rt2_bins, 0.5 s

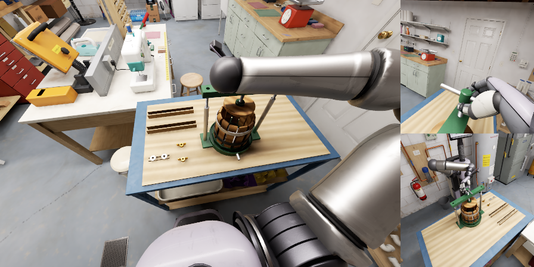R 483 -237 1228, 65 -20 -74, 0 -97 26, 8, tips 13 33 104, 18 57 106, 3 49 104, -10 67 102. Base. Head -10 56. Camera 123 -15 1487, 55 -10 -83, -17 -98 0

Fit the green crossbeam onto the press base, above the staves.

0 128 128 114 128 128 128 255 128 128 128 128 128 128 128 128 128 128 128 128 128 128 128 128 128
